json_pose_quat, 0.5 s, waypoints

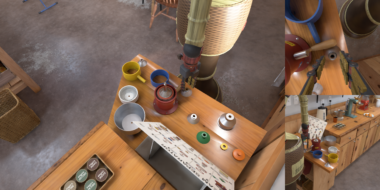R 44 -442 60, 0 0 -100, 48 88 0, 42. Base. Camera 209 -1047 921, -35 43 -83, 87 49 -11
{"arm": {"position": [0.044, -0.442, 0.060], "rotation": [0.000, -0.245, -0.969, -0.001], "gripper": 0.042}, "base": [0.000, 0.000, 0.000]}

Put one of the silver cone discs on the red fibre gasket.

{"arm": {"position": [0.044, -0.441, 0.042], "rotation": [0.000, -0.266, -0.964, -0.001]}, "base": [0.000, 0.000, 0.001]}
